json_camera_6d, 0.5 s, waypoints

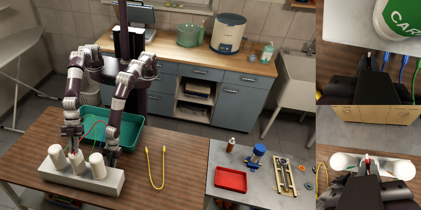R -401 216 1077, 1 99 14, -100 2 -7, 14. L -258 343 1269, -10 91 41, -97 -17 15, 14. Base. Camera 1148, 3 -75 -66
{"right": {"position": [-0.401, 0.216, 1.077], "rotation": [0.073, 0.137, -0.988, -0.997, 0.017, -0.071], "gripper": 0.014}, "left": {"position": [-0.258, 0.343, 1.269], "rotation": [-0.202, 0.382, -0.902, -0.975, -0.168, 0.147], "gripper": 0.014}, "base": [0.000, 0.000, 0.000]}

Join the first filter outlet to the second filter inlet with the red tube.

{"right": {"position": [-0.402, 0.223, 1.084], "rotation": [0.073, 0.152, -0.986, -0.997, 0.017, -0.071], "gripper": 0.000}, "left": {"position": [-0.262, 0.356, 1.252], "rotation": [-0.194, 0.399, -0.896, -0.976, -0.166, 0.138], "gripper": 0.000}, "base": [0.000, 0.000, 0.000]}
